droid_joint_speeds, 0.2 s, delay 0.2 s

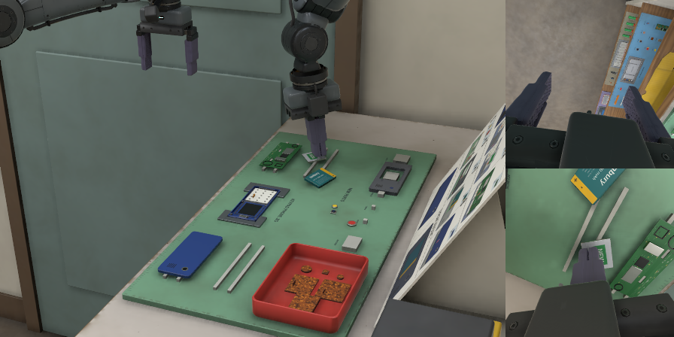R joints 54 51 -97 93 -60 -30 -87, 370 -337 32, 0 -14 -99, -57 81 -12, 0. L joints 14 -7 -27 85 -2 -101 30, 463 17 126, 0 0 -100, 0 -100 0, 94. Torso joints 623. Base. Camera -965 -754 661, 83 34 -43, 37 -93 -2

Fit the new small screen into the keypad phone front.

[0.04, 0.06, 0.05, 0.15, -0.13, -0.03, 0.21, 0.96, 0.00, 0.00, 0.00, 0.00, 0.00, 0.00, 0.00, 0.00, 0.000, 0.000, 0.000, 0.00]
